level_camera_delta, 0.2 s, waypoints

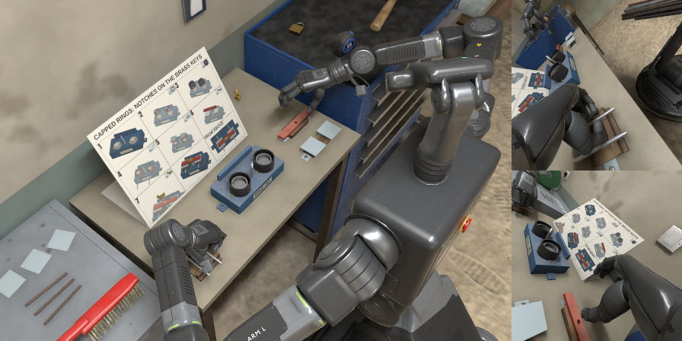R 122 1036 1052, -40 91 -6, -90 -41 -14, 68, tips 15 5 125, 24 88 126, 6 89 125, -10 40 66, -22 39 60. L -110 1137 630, 0 100 0, -64 0 -77, 6, tips 18 -32 106, 18 -62 107, 6 -44 74, -10 -40 66, -22 -39 60. Base. Camera 1157, 0 78 62, 100 0 0

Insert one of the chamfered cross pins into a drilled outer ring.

R500499500500500499499t500500500i500500500m500499500r500499499l501500499 L500503500500500500494t500495500i500504500m500500499r500500500l500501500 B500500500
